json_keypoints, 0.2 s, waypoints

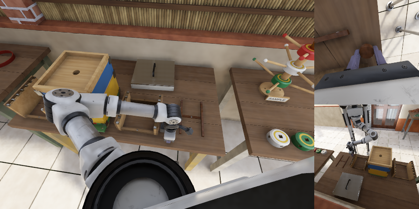R 500 -150 24, 0 0 -100, -92 39 -1, 40. Base. Head -15 54. Camera 240 -19 710, 56 -15 -81, -26 -97 0
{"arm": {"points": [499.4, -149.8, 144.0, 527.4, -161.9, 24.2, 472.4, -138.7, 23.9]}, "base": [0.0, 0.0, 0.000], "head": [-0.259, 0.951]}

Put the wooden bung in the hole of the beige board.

{"arm": {"points": [499.4, -149.8, 153.0, 509.5, -154.4, 33.1, 490.3, -146.3, 33.0]}}
